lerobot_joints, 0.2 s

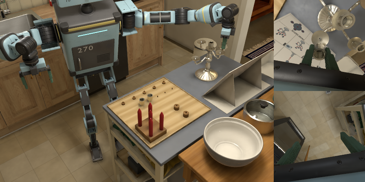R joints 138 72 -98 121 -73 101 -130, 378 -346 290, 0 0 -100, 0 100 0, 110. L joints 103 72 -53 52 68 -111 21, 427 707 268, 0 0 -100, -71 70 0, 29. Torso joints 455. Base. Camera 1551 -259 1077, -73 26 -63, 37 93 -4
{"right_j1.pos": 138.1, "right_j2.pos": 71.9, "right_j3.pos": -97.9, "right_j4.pos": 121.3, "right_j5.pos": -73.0, "right_j6.pos": 101.1, "right_j7.pos": -129.6, "right_grip.pos": 100, "left_j1.pos": 102.7, "left_j2.pos": 71.9, "left_j3.pos": -52.6, "left_j4.pos": 52.4, "left_j5.pos": 68.5, "left_j6.pos": -111.4, "left_j7.pos": 21.0, "left_grip.pos": 26, "t1.pos": 455.3, "forward.pos": 0.0, "left.pos": 0.0, "turn_left.pos": 0.0}

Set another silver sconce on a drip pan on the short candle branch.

{"right_j1.pos": 138.1, "right_j2.pos": 72.0, "right_j3.pos": -97.9, "right_j4.pos": 121.3, "right_j5.pos": -73.0, "right_j6.pos": 101.1, "right_j7.pos": -129.5, "right_grip.pos": 100, "left_j1.pos": 102.0, "left_j2.pos": 72.4, "left_j3.pos": -52.5, "left_j4.pos": 53.5, "left_j5.pos": 69.1, "left_j6.pos": -111.4, "left_j7.pos": 21.6, "left_grip.pos": 0, "t1.pos": 455.3, "forward.pos": 0.0, "left.pos": 0.0, "turn_left.pos": 0.0}
